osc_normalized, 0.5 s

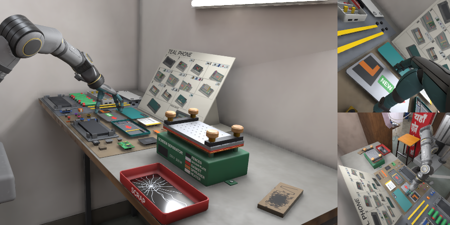R 551 169 29, 0 0 -100, 100 1 0, 81, tips 13 -11 103, 18 89 104, 3 89 105. Base. Camera 98 -946 353, 53 80 -26, 84 -54 4

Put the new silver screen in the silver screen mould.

[0.010, -0.007, -0.100, 0.000, 0.000, 0.000, -1.00, 0.000, 0.000, 0.000, 0.000, 0.000, 0.000, 0.000, 0.000, 0.000, 0.000, 0.000, 0.000]
